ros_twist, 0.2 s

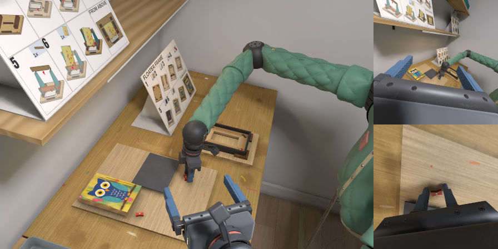R 684 -21 26, 0 0 -100, -50 87 0, 34. L 568 486 507, 56 -83 -7, -82 -56 6, 110. Base. Camera 504 957 1008, 17 -78 -60, -95 -28 10

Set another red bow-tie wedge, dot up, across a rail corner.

right_twist: {linear: {x: 0.000, y: 0.000, z: 0.000}, angular: {x: 0.00, y: 0.00, z: 0.00}}
right_gripper: {position: 0.000}
left_twist: {linear: {x: 0.000, y: 0.000, z: 0.000}, angular: {x: 0.00, y: 0.00, z: 0.00}}
left_gripper: {position: 0.110}
cmd_vel: {linear: {x: 0.000, y: 0.000}, angular: {z: 0.00}}
